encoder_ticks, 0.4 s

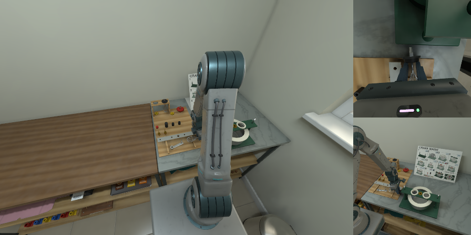R joints 11 25 -4 133 -20 20 88, 412 -130 34, 1 -16 -99, -100 -10 0, 20. Torso joints 534. Base. Head -14 46. Camera 2 130 697, 68 -17 -72, -25 -97 0
2179,2330,2000,3559,1821,2280,3046,20,534,0,0,2048,1886,2569

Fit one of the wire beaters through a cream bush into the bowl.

2179,2330,2000,3560,1820,2279,3043,0,534,0,0,2048,1886,2568
